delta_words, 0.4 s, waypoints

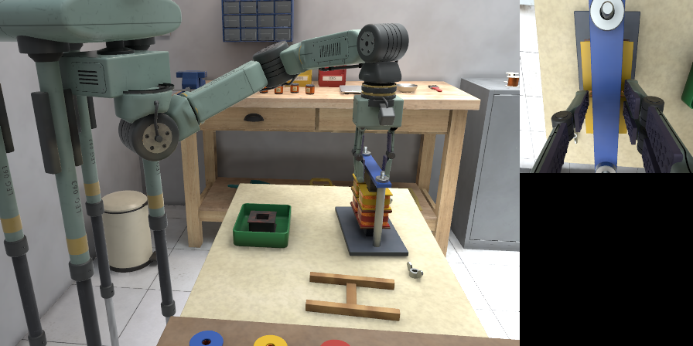R 222 290 826, 0 100 0, -100 0 3, 39. Base. Camera 429, 0 33 94, 100 1 0

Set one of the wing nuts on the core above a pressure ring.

R up 10 tipaway 0 open 1 B500500500
